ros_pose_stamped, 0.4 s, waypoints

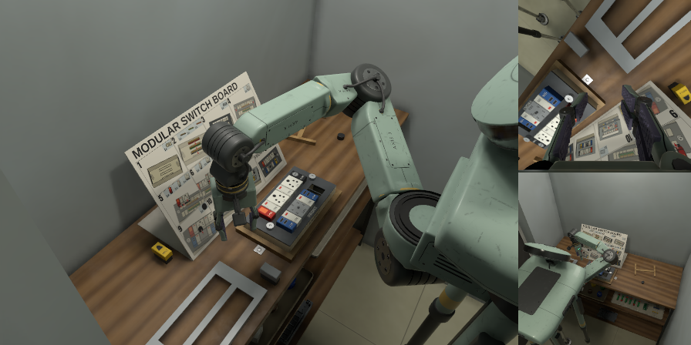R 566 91 908, 2 -9 -100, 69 72 -6, 55. Base. Camera 235 497 1566, 41 -60 -69, -82 -57 1
pose: {position: {x: 0.5663, y: 0.0913, z: 0.9076}, orientation: {x: 0.370, y: 0.928, z: -0.039, w: 0.024}}
gripper: {position: 0.0552}
base: {forward: 0.0000, left: 0.0000, turn_left: 0.000}

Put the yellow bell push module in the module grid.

pose: {position: {x: 0.6057, y: 0.2032, z: 0.9080}, orientation: {x: 0.567, y: 0.821, z: -0.056, w: 0.039}}
base: {forward: 0.0001, left: 0.0000, turn_left: 0.000}
